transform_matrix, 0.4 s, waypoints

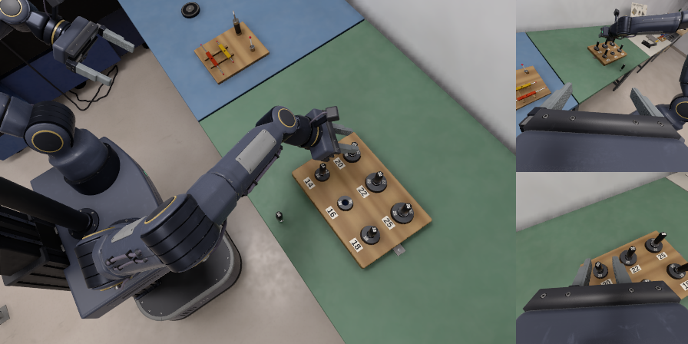R 673 -264 144, 70 -29 -65, -38 -93 0, 38. L 308 154 311, 53 -69 -49, -70 -68 22, 110. Base. Camera 364 -525 925, 10 38 -92, 83 -53 -13
right matrix: 0.600 -0.379 0.704 0.673 -0.244 -0.926 -0.289 -0.264 0.762 0.002 -0.648 0.144; gripper: 0.038
left matrix: 0.489 -0.696 0.527 0.308 -0.226 -0.684 -0.693 0.154 0.843 0.220 -0.492 0.311; gripper: 0.110
base: 0.000 0.000 0.000

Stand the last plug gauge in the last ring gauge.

right matrix: 0.657 -0.193 0.729 0.523 -0.128 -0.981 -0.144 -0.282 0.743 0.001 -0.669 0.145
left matrix: 0.488 -0.695 0.527 0.307 -0.227 -0.685 -0.693 0.154 0.843 0.219 -0.492 0.311
